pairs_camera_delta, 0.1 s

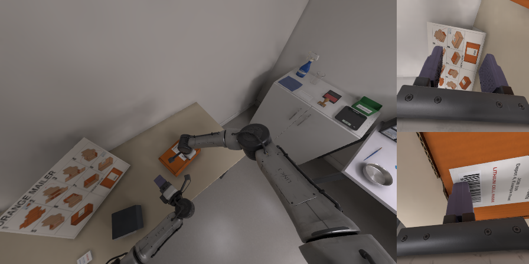R -66 140 806, -3 48 88, -75 -59 30, 0. L -182 241 644, -73 -49 48, 13 59 80, 56. Base. Head -9 60. Camera 851, 0 -50 -87

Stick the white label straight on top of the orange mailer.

R: position x=+2 y=-9 z=-8 rotation rx=+0.0 ry=-0.1 rz=+0.1 grip=+40 | L: position x=+0 y=+0 z=+0 | base forward=+0 left=+0 turn_left=+0.0
